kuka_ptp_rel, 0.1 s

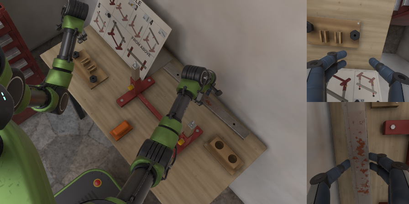R joints -24 38 54 -24 -58 -157, 709 -1 95, 2 -17 -99, -100 -7 0, 34, tips 0 -22 144, 12 29 146, -12 29 146. L joints 36 16 97 -31 -87 -132, 461 572 135, 0 0 -100, 0 100 0, 47, tips 0 32 145, 12 -32 146, -12 -32 146. Torso joints 667. Base. Camera 143 -264 1270, 30 29 -91, 76 -65 4

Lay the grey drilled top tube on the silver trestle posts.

R: PTP_REL {A1 0.04, A2 0.31, A3 2.96, A4 0.53, A5 -3.00, A6 -1.40}
R: GRIP(18.8)
L: GRIP(47.7)
